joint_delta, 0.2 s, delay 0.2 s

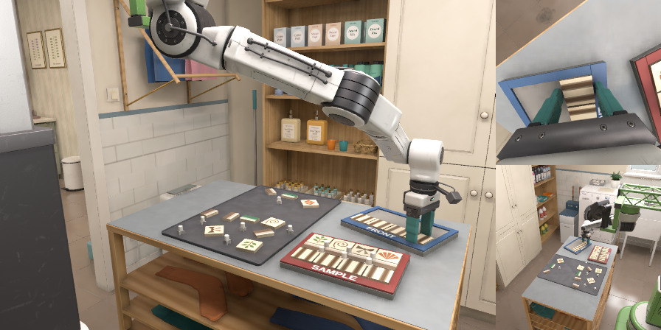R joints 72 70 -112 64 80 -62 -73, 752 -429 35, 0 0 -100, -94 33 0, 63. Torso joints 599. Base. Camera -278 -566 472, 80 54 -24, 56 -83 -2

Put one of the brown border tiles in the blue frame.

R504505502510500495504507 B500500500
